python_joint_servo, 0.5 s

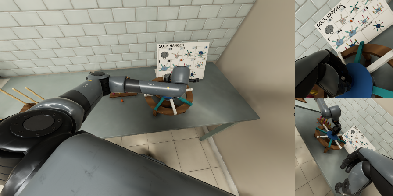R joints 57 129 -56 116 149 -61 -55, 420 -419 1152, 1 0 -100, 62 79 1, 38, tips 17 20 124, 26 74 124, 6 74 124, -13 40 67. L joints 56 35 -68 106 28 -99 102, 576 36 959, 0 0 -100, -89 -45 0, 20, tips 15 -28 123, 25 -64 124, 6 -64 124, -13 -41 58. Torso joints 700. Base. Camera 117 24 1445, 55 20 -81, 35 -94 0
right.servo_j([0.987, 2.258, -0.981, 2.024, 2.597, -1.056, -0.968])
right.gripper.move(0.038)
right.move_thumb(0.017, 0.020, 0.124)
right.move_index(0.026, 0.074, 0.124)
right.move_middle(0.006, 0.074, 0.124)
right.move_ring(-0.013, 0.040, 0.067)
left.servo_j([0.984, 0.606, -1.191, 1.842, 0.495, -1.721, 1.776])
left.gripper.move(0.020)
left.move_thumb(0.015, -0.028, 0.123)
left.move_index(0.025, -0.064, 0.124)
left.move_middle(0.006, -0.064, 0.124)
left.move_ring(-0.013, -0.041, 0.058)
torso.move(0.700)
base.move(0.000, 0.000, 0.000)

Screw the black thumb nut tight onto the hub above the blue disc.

right.servo_j([0.984, 2.251, -0.985, 2.015, 2.596, -1.058, -0.973])
right.move_thumb(0.017, 0.019, 0.124)
right.move_middle(0.006, 0.075, 0.124)
left.servo_j([1.011, 0.914, -1.242, 1.950, 0.785, -0.950, 0.828])
left.gripper.move(0.005)
left.move_thumb(0.020, -0.058, 0.111)
left.move_index(0.024, -0.050, 0.119)
left.move_middle(0.006, -0.052, 0.119)
left.move_ring(-0.013, -0.042, 0.057)
base.move(0.000, 0.000, 0.001)
